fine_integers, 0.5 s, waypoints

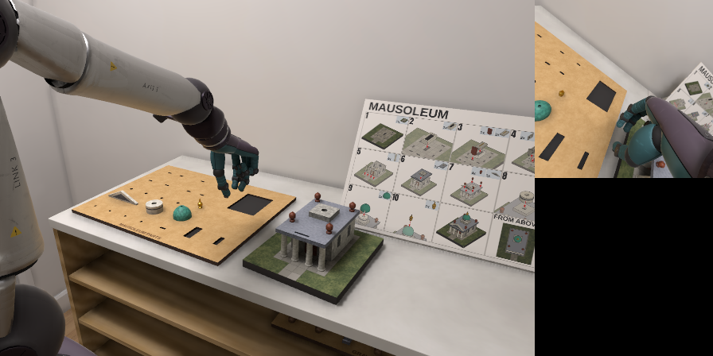R 526 1 124, 2 -3 -100, 100 -5 3, 23, tips 15 28 124, 24 66 125, 6 66 125, -10 40 66, -21 39 60. Base. Camera -121 -458 486, 79 46 -40, 50 -86 0
52635,52,12378,22495,21394,-33,2321,1499,2762,12413,2388,6584,12549,639,6582,12530,-979,3981,6610,-2148,3910,5971,0,0,0

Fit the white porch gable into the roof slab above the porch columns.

52421,21681,9837,22322,21891,-63,2333,1501,2766,12414,2364,6655,12543,637,6566,12524,-984,3999,6555,-2083,3922,5906,-5,13,-1
